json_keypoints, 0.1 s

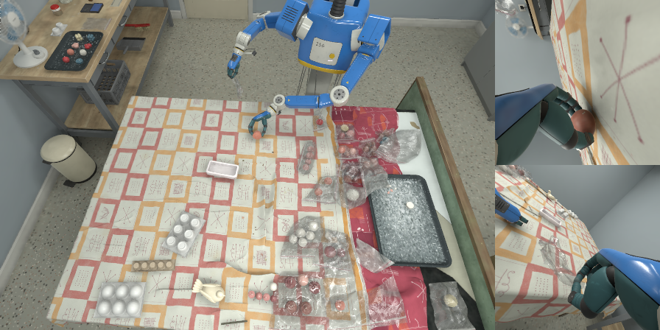R 326 -486 903, 17 -4 -98, 95 -24 17, 0, tips 18 39 105, 19 51 109, 7 45 63. L 580 -230 778, 80 15 -57, -19 98 0, 44, tips 16 -16 124, 21 -75 126, 4 -75 126. Base. Camera 1513 87 2072, -47 -19 -86, -37 93 -1
{"right": {"points": [305.5, -480.8, 1021.2, 316.2, -483.3, 901.3, 335.3, -488.2, 904.7], "thumb": [17.7, 38.7, 105.4], "index": [19.4, 50.9, 108.5], "middle": [6.6, 44.8, 62.6]}, "left": {"points": [483.4, -248.2, 846.5, 573.9, -198.5, 777.6, 585.9, -261.1, 777.7], "thumb": [15.5, -16.0, 124.5], "index": [20.9, -75.0, 125.7], "middle": [3.8, -74.5, 126.1]}, "base": [0.0, 0.0, 0.000]}

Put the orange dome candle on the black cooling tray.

{"right": {"points": [305.7, -480.6, 1021.2, 316.4, -483.2, 901.3, 335.5, -488.1, 904.7], "thumb": [20.4, 56.7, 93.7], "index": [23.3, 32.7, 94.1], "middle": [6.6, 44.6, 62.8]}, "left": {"points": [483.3, -248.2, 846.4, 574.0, -199.1, 777.4, 585.7, -260.5, 777.5], "thumb": [15.5, -14.9, 124.4], "index": [20.9, -69.0, 125.7], "middle": [3.9, -74.6, 125.4]}, "base": [0.0, 0.2, 0.000]}
